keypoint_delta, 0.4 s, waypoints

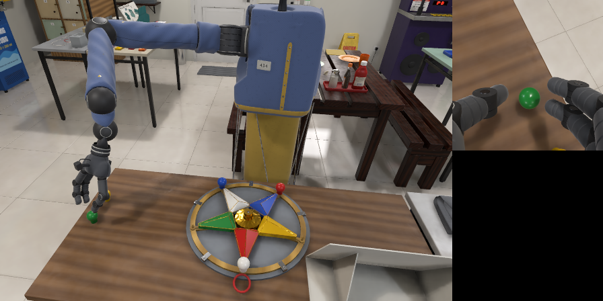R -467 733 730, -28 87 -40, -82 0 57, 47, tips 0 -36 177, 15 34 178, -15 34 178. Base. Camera 830, 1 57 82, 100 -1 0

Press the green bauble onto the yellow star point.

R499559503t500500500i500500500m500500500 B500500500
